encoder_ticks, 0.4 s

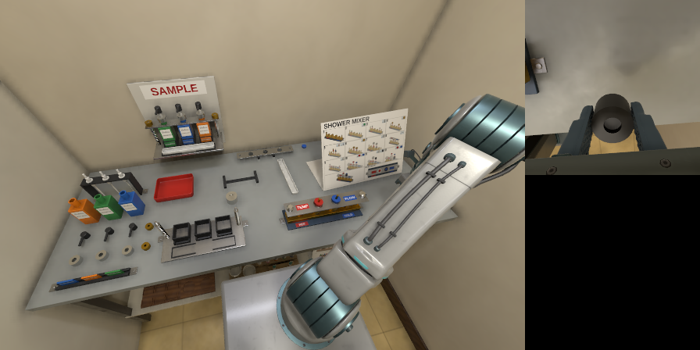R joints 66 40 7 95 -7 45 -56, 328 -479 103, 0 -1 -100, 0 -100 1, 39. Torso joints 547. Base. Head -12 49. Camera 0 134 736, 65 -13 -75, -20 -98 0
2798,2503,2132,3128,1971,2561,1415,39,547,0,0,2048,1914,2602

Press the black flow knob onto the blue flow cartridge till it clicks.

2709,2355,2141,3319,1984,2521,1517,29,547,0,0,2048,1914,2602
